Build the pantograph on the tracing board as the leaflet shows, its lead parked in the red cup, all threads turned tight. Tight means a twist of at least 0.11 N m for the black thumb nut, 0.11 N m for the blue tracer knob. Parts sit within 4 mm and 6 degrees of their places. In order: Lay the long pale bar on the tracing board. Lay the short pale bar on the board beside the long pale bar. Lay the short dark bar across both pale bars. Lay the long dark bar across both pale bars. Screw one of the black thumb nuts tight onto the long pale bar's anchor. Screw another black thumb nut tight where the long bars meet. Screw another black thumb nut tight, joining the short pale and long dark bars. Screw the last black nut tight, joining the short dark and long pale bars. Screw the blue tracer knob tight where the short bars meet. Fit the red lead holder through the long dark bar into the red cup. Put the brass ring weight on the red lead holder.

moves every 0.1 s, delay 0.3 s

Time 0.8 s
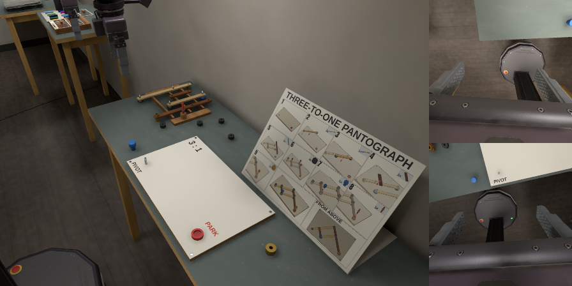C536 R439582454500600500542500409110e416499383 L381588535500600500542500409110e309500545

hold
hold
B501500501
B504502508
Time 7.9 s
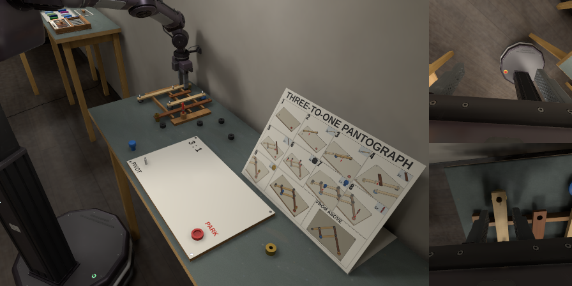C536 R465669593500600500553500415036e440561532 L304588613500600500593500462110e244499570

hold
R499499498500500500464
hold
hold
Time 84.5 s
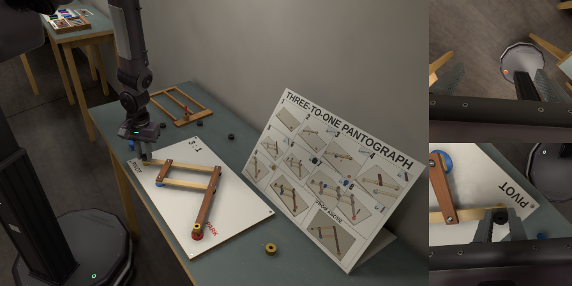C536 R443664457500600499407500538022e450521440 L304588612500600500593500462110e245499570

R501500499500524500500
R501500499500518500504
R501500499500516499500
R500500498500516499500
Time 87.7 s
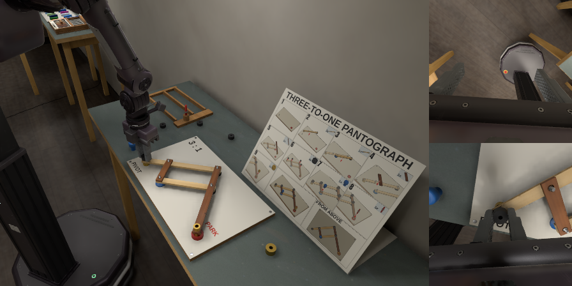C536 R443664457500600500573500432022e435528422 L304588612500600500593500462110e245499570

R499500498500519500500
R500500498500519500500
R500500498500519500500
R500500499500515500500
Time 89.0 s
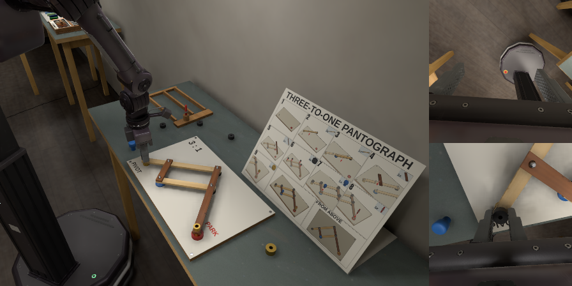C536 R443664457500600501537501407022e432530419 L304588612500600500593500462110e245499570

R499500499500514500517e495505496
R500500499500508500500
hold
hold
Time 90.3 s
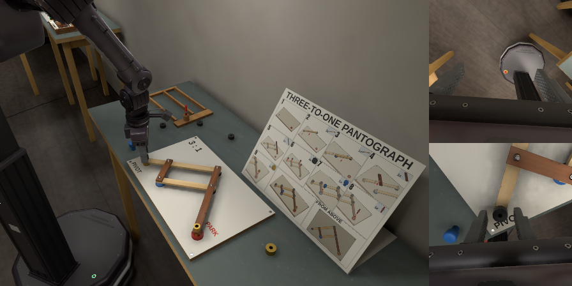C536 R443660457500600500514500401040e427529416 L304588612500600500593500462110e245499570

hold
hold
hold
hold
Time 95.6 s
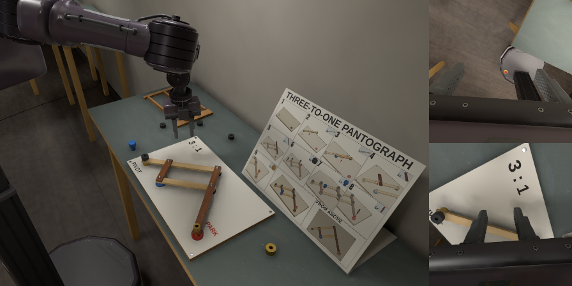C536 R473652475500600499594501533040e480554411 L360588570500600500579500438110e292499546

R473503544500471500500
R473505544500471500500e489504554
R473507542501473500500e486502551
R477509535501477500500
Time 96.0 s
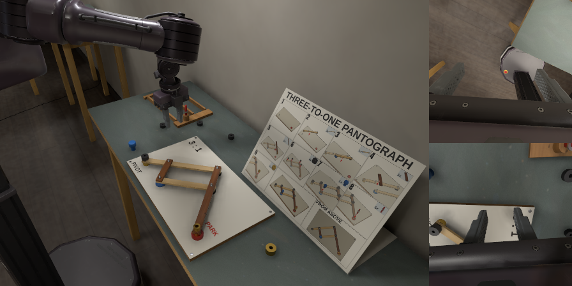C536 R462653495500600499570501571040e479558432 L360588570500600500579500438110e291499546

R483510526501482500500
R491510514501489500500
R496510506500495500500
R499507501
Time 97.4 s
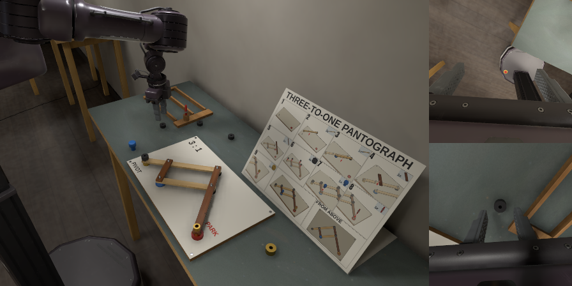C536 R449661516500600499531501595040e472561452 L360588570500600500579500438110e291499546

hold
R500505499
R500512499
R500518499501500500500
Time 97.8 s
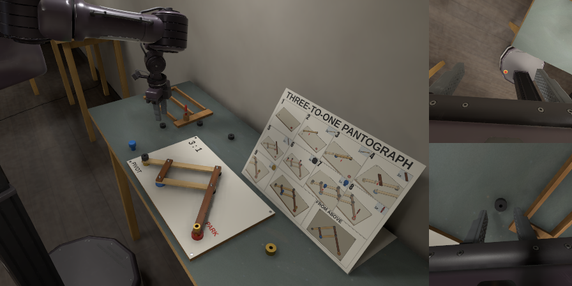C536 R450661515500600499531501595040e472561452 L360588570500600500579500438110e291499546

R501520499
R500517498
R500511499
R499506499
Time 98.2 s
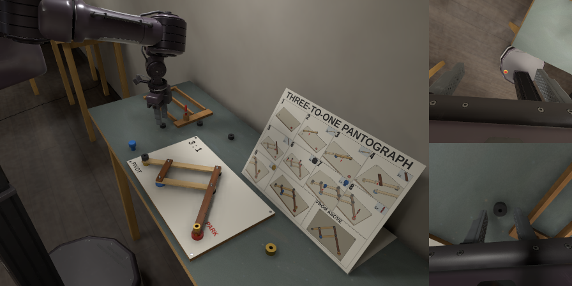C536 R450668515500600500531500595040e470564453 L360588570500600500579500438110e291499546

R499503499
R500501499
hold
hold
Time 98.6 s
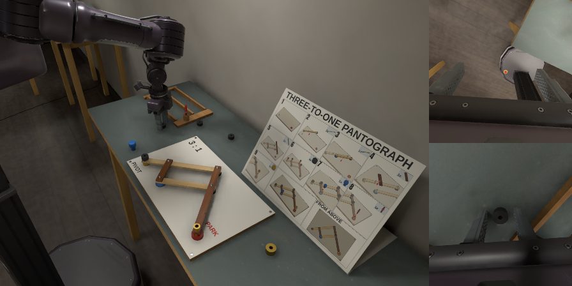C536 R449672515500600500531500595040e469566453 L360588570500600500579500438110e291499546

R500499499500500499460
hold
hold
hold
hold
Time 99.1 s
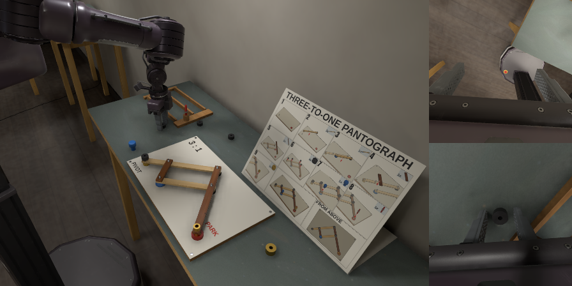C536 R450672516500600500531500595040e469566454 L360588570500600500579500438110e291499546

hold
hold
hold
hold
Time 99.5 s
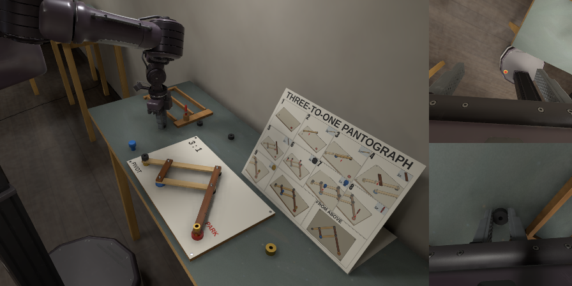C536 R450672516501600500531500595022e469566454 L360588570500600500579500438110e291499546

hold
R501490498
R502480495501497500500
R508476487501488501500
R515477477500479501500
R521481470500471500500
R525487466500466500500
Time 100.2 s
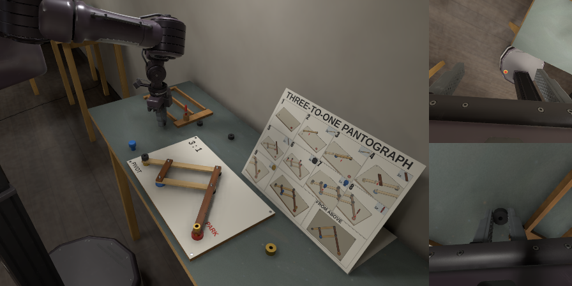C536 R450667514501600501527499596022e472562450 L360588570500600500579500438110e291499546

R526491464500465500500e512482471
R525493464500464500500e510481471
R525495464500464500500
R525495464500465500500
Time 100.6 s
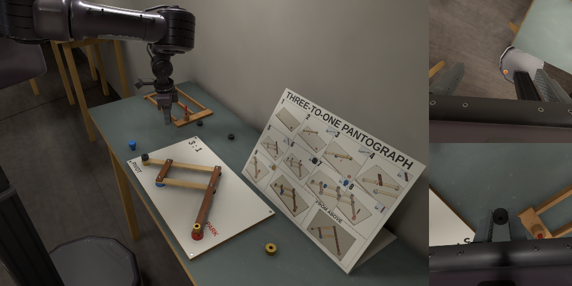C536 R460659501500600501482499598022e479554436 L360588570500600500579500438110e291499546

R525495464500464500500
R525495464500464500500
R525495465500464500500
R525495465500464500500
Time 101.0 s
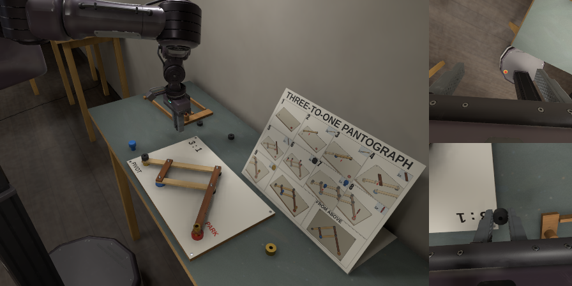C536 R471657486499600501434499575022e482548421 L360588570500600500579500438110e291499546

R524495465500464499500
R524495465500464499500
R525495464500464500500
R525496464500464500500
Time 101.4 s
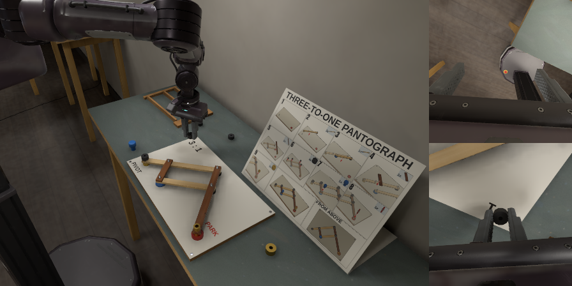C536 R484655469499600501403499524022e481544406 L360588570500600500579500438110e291499546

R524498465500464499500e491501475
R524500466500465499500e491504478
R520503471500470500500
R515507478500477500500
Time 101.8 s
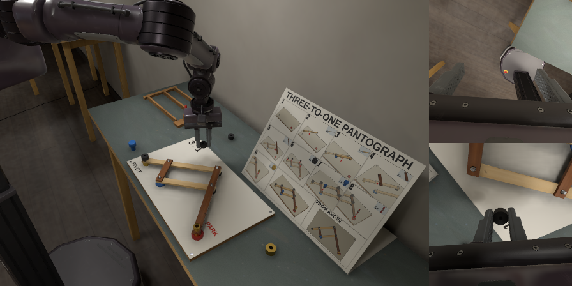C536 R494654455499600501403499476022e477543393 L360588570500600500579500438110e292499546

R509510487500486499500
R503510495500494500500
R499507499500498500500
R498504500
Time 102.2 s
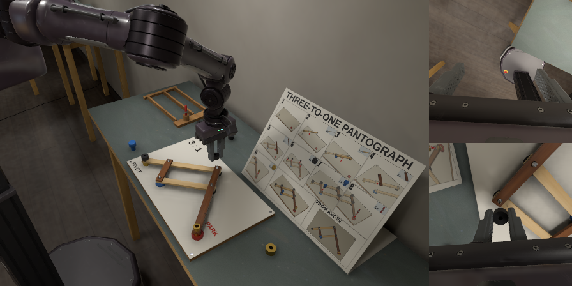C536 R502656444499600501420500440022e475544389 L361587570500600500579500438110e292499546

R498502500
hold
R499499499
hold
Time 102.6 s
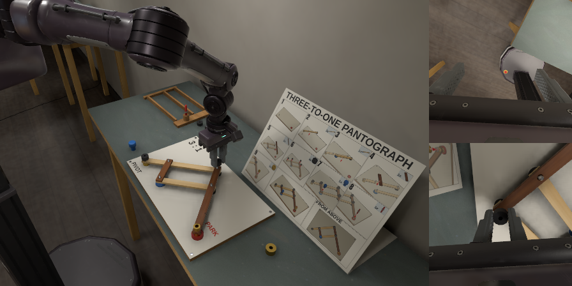C536 R502659443499600501422500437022e476544390 L360588570500600500579500438110e292499546

hold
hold
R498499501
hold
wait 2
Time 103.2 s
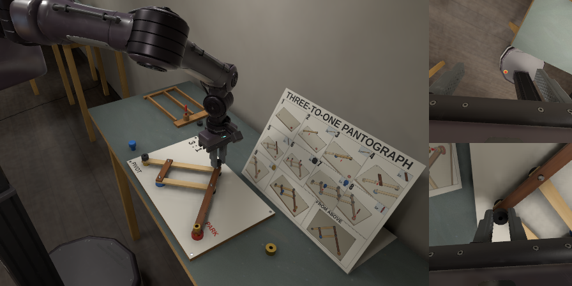C536 R503659443499600501422500438022e476544390 L361588570500600500579500438110e292499546

hold
R498498499499500499500
R498499499
R499502500
R499503500
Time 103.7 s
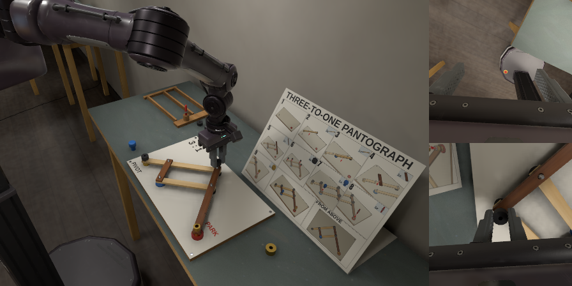C536 R502659443500600500422500438022e476544390 L360588570500600500579500438110e292499546

R499503500
R499503500
R499503500
R498502500
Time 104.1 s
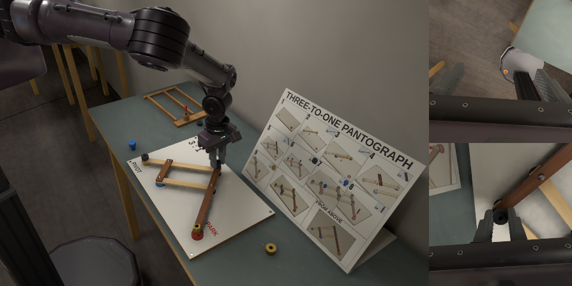C536 R502661444500600500422500438022e476545391 L360588570500600500579500438110e292499546

hold
R499499499
hold
hold
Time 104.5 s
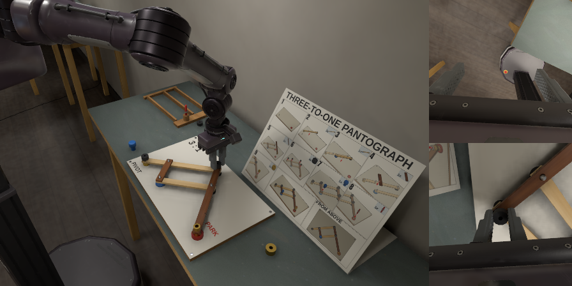C536 R502662444500600500422500438022e476545392 L360587570500600500579500438110e292499546

R499499500
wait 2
R499499500500521500500
R499500500500543500500
R499500499500551500500
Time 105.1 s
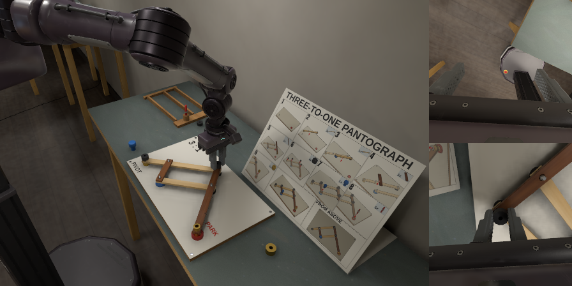C536 R502662444500600500422500438022e476545391 L360588570500600500579500438110e292499546

R499500499500551499500
R499500499500551499500
R499500499500552500500
R499500499500552500500
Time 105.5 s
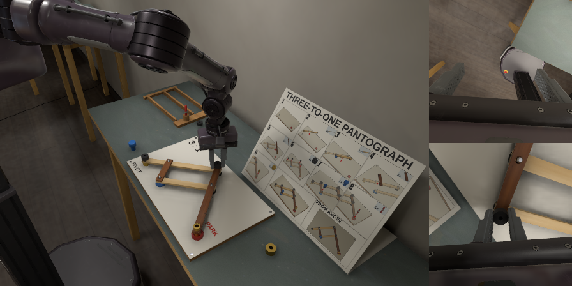C536 R502662444500600500400500503022e476546391 L360588570500600500579500438110e292499546

R499500499500552500500e501500502
R500500499500551500500
R500500499500551500500
R500500499500552499500
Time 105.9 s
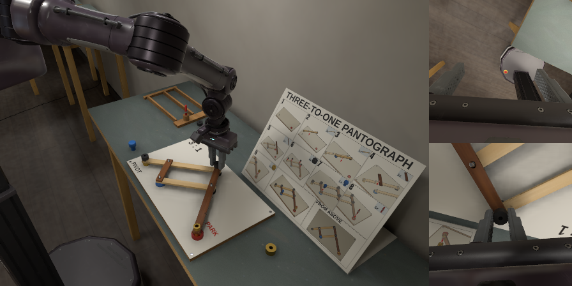C536 R502662444500600500431500573022e476547390 L360588570500600500579500438110e292499546

R500500499500552499500
R500500499500551500500
R500500499499551500500
R500500499499551500500
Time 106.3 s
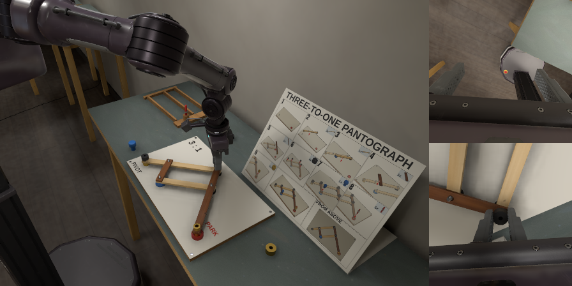C536 R502662444500600500512500599022e475548390 L360588570500600500579500438110e292499546

R500500499500552500500e501500502
R500500498500552500500
R500500498500551500500
R500500499500552500500
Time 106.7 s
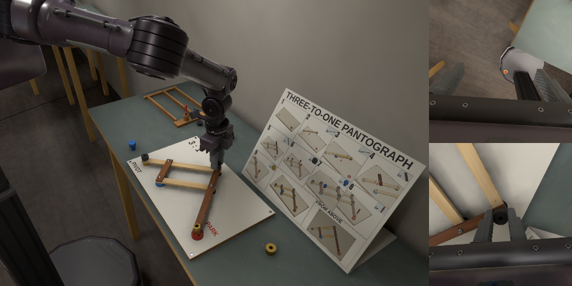C536 R502662444500600500572500570022e475548390 L360588570500600500579500438110e292499546

R500500499499552500500
R500500499499551500500
R499500499500551500500
R499500499500552500500e501499502
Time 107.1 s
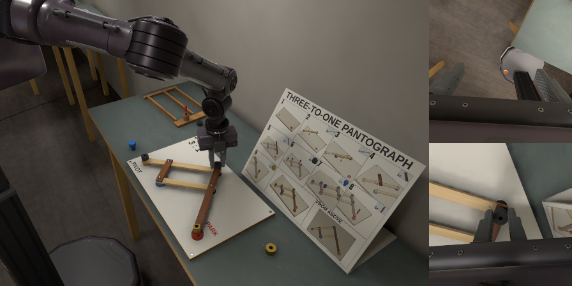C536 R502662444500600500600500499022e475549389 L360588570500600500579500438110e292499546

R499500499500551500500
R499500499500551500500
R499500499500551500500
R499500499500551500500
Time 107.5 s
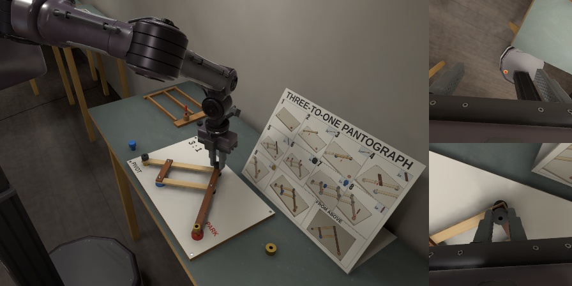C536 R502662444500600500564500423022e475549389 L360588570500600500579500438110e292499546

R499500500500548500510
R499500500500530500500
R499500500500511500500
hold
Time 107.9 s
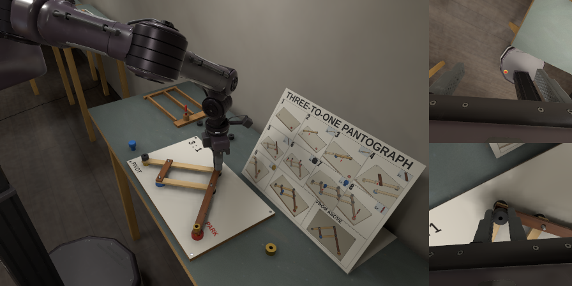C536 R502662443500600499497500400022e475550389 L360588570500600500579500438110e292499546

R498499500500496500500
R498499500500477500500
R499498499500458500500
R499498499501449500500e502497503
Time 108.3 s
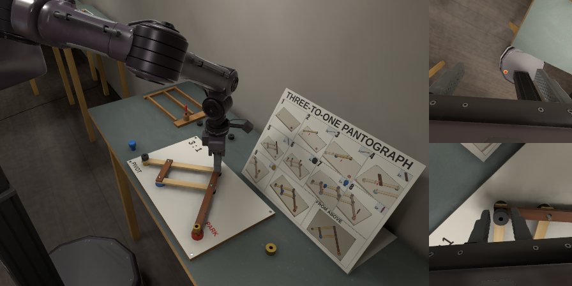C536 R502662444500600499500499400032e475550389 L361588570500600500579500438110e292499546

R499499500500448500500
R499499501500447500500
R498499500500447500500
R499499499500448500500
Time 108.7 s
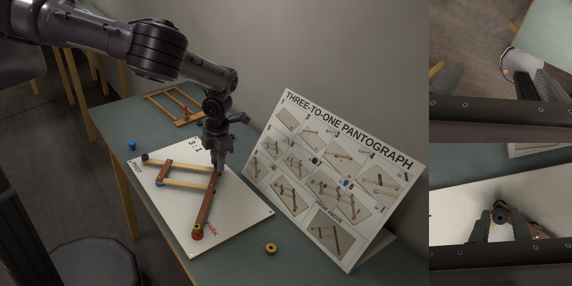C536 R502662444500600500569500427032e475549389 L360587570500600500579500438110e292499546

R499499499500448500500
R499499500500447500500
R499499500500447500500
R499499500500448500500e502497504
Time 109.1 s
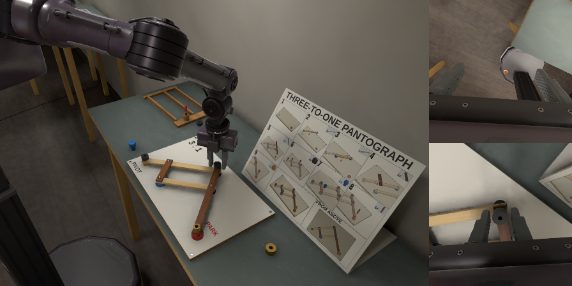C536 R502662444500600500599500488032e475549389 L360588570500600500579500438110e292499546

R499499499501448500500
R499498500501447500500
R498499499500447500500
R499499500500448499500
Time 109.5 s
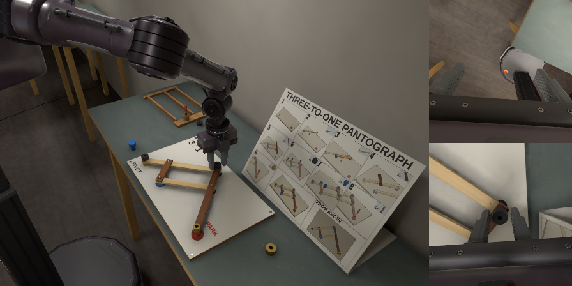C536 R502662444500600500578500563032e475548390 L361587570500600500579500438110e292499546

R499499499500448499500
R499498499500448500500e503497505
R499498500500447500500
R499498501500447500500
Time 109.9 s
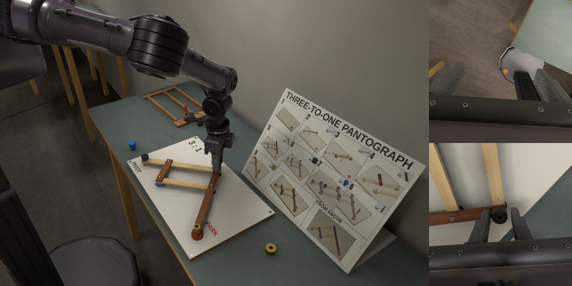C536 R502662444500600500509500600032e475548390 L360588570500600500579500438110e292499546

R498500499500448500500
R499499499500448500500
R499499499500447500500
R499499500500447500500
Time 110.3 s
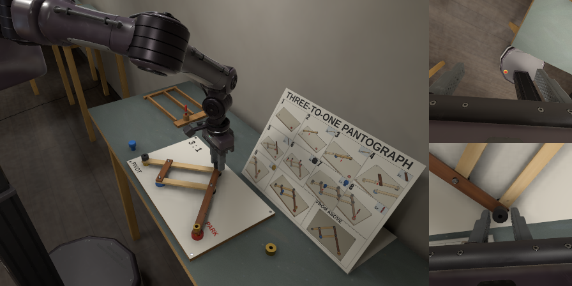C536 R502662444500600500435500576032e476547390 L360588570500600500579500438110e292499546

R499499500500451500500
R499499500500470500500
R498499500500490500500
hold
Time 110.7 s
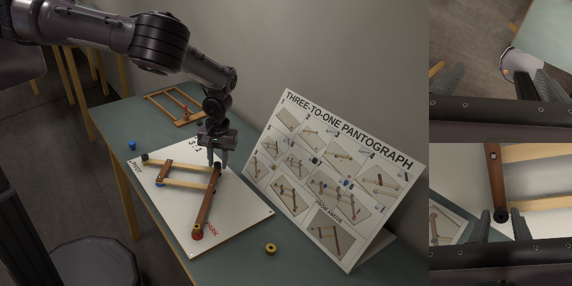C536 R502662444500600499400500509032e476547391 L360587570500600500579500438110e292499546

R499499499500500500487
hold
hold
hold
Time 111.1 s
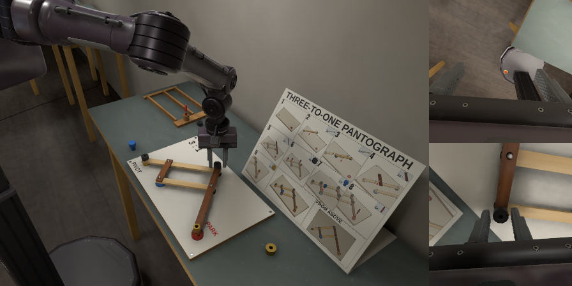C536 R502662444500600499400500499032e476547391 L360588570500600500579500438110e292499546

hold
hold
R500499499500504500495
R500499500500522500500e502498504
R499499500500542499500
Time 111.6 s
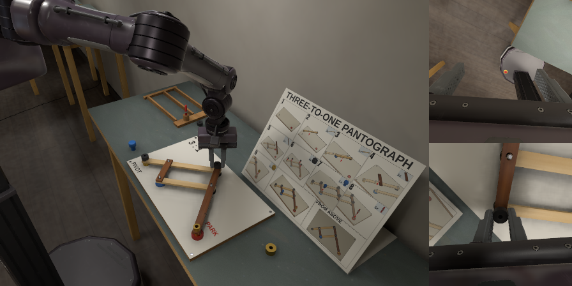C536 R502662444500600499400500500022e476547391 L360588570500600500579500438110e292499546

R499499500500551499500
R499499499500552500500
R499499499500553500500
R499499499500553499500
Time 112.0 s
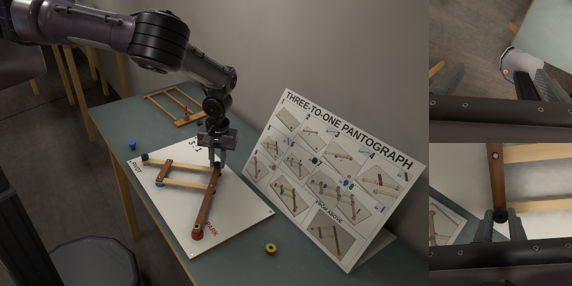C536 R502662444500600500409500541022e476547391 L360588570500600500579500438110e292499546

R499499499500553499500
R499499499500552500500
R499499500500552500500e502500504
R499499500500553500500
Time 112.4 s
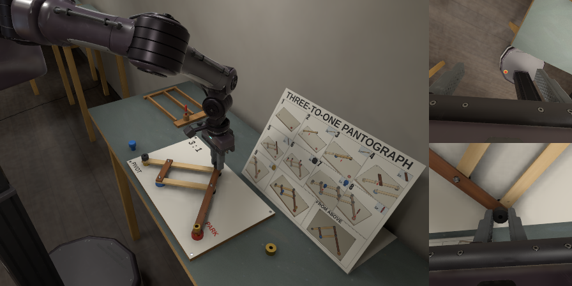C536 R502662444500600500466500594022e475548390 L360588570500600500579500438110e292499546

R499499500500553500500
R499499499500553500500
R499499500500553500500
R499499500500552500500
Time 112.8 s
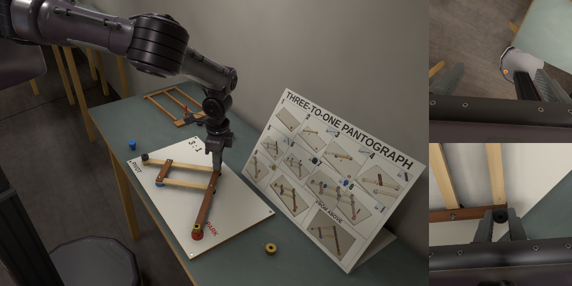C536 R502662444500600500543500590022e475548390 L360588570500600500579500438110e292499546

R499499500500552500500
R499499499500553500500
R499499499500553500500e502500504
R499499499500553500500
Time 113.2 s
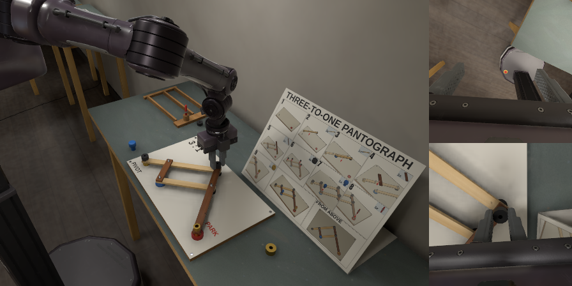C536 R502662444500600500594500533022e475549389 L360588570500600500579500438110e292499546

R500499500500552500500
R500499499500552500500
R500499499500553500500
R500499499500553500500
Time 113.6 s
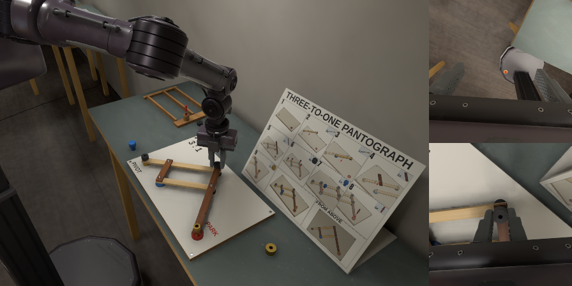C536 R502662444500600500585500447022e475549389 L360588570500600500579500438110e292499546

R500499500500553500500
R500499500500549500500
R500499499500531500500
hold
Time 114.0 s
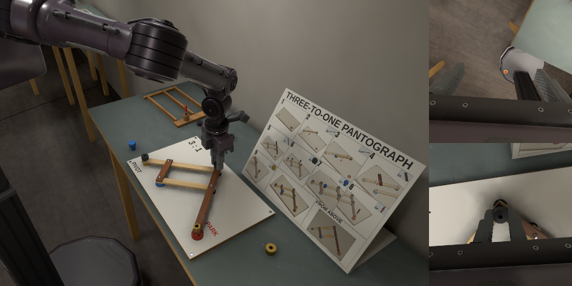C536 R502662444500600500531500405022e475550389 L360588570500600500579500438110e292499546

hold
hold
R500499499500500500510
hold
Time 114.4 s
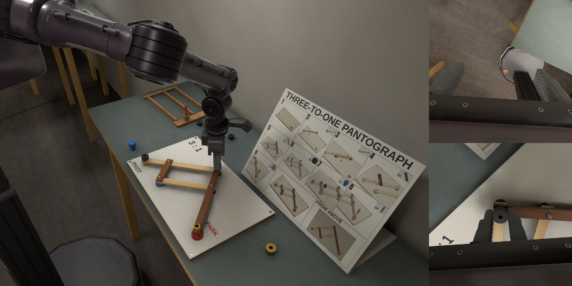C536 R502662444500600500493500400022e475550389 L360588570500600500579500438110e292499546

hold
hold
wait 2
R498499499500488500500
R498499500500467500500e502497503
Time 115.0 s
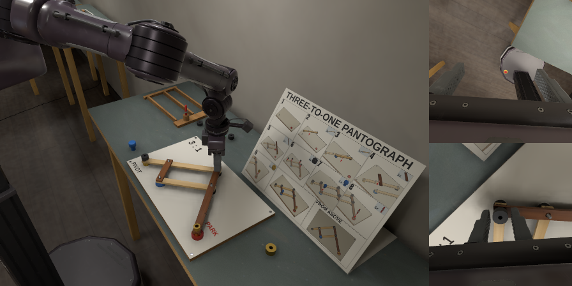C536 R502662444500600500493500400032e475550389 L361588570500600500579500438110e292499546

R499499500500452500500
R499499500500448500500
R498500499500447500500
R499499500500447500500
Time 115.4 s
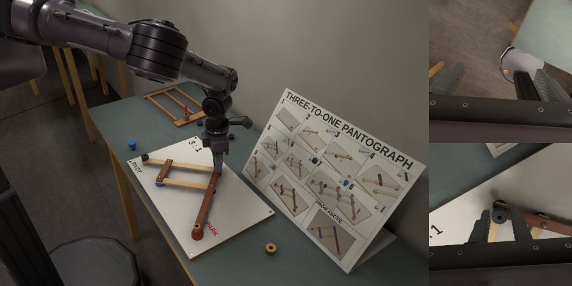C536 R502662444500600500544500410032e475549389 L360588570500600500579500438110e292500546

R499499500500448500500
R499499500500448500500
R499499500500447500500
R499499500500447500500e502497504
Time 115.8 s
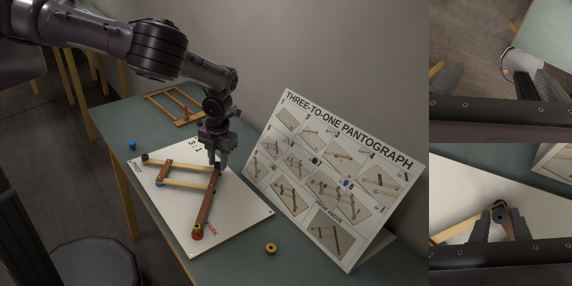C536 R502662444500600500595500469032e475549389 L361587570500600500579500438110e292499546

R499499499500448500500
R499498499500448500500
R498499499500447500500
R499499499501447500500
